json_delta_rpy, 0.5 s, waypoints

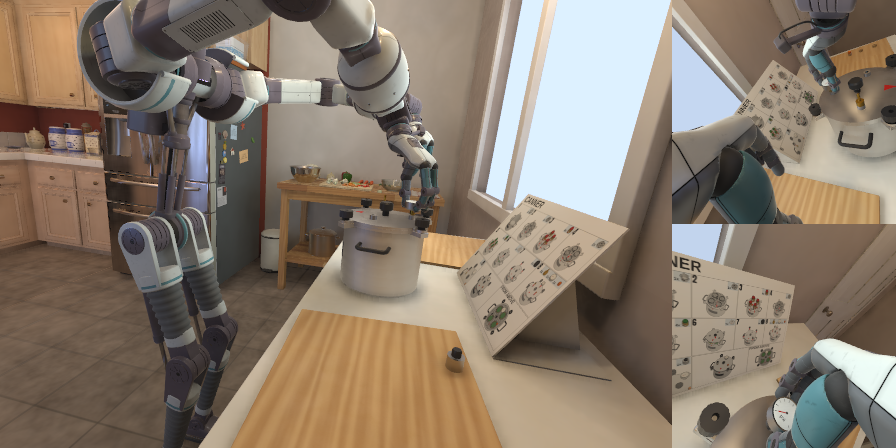R 686 -63 1089, -1 -1 -100, 57 -83 1, 41, tips 21 27 153, 34 89 155, 9 89 155. L 691 254 1150, -1 0 -100, -62 78 0, 37, tips 21 -19 154, 21 -97 155, 9 -55 93. Base. Camera 646 -895 1213, -18 96 -24, 98 20 8

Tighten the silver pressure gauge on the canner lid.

{"right": {"position": {"x": -0.9, "y": -0.1, "z": -0.1}, "rotation": {"roll": 1.1, "pitch": -0.1, "yaw": 55.4}, "grip": 0.39, "thumb": {"thumb_x": -0.5, "thumb_y": -3.0, "thumb_z": -0.1}, "index": {"index_x": -0.1, "index_y": 2.1, "index_z": 0.0}, "middle": {"middle_x": 0.0, "middle_y": 2.6, "middle_z": -0.1}}, "left": {"position": {"x": -0.5, "y": -0.4, "z": 0.3}, "thumb": {"thumb_x": 0.0, "thumb_y": -0.1, "thumb_z": 0.0}, "index": {"index_x": 0.0, "index_y": 0.3, "index_z": 0.0}, "middle": {"middle_x": 0.0, "middle_y": 0.2, "middle_z": -0.1}}, "base": {"forward": -0.1, "left": -0.1, "turn_left": 0.0}}
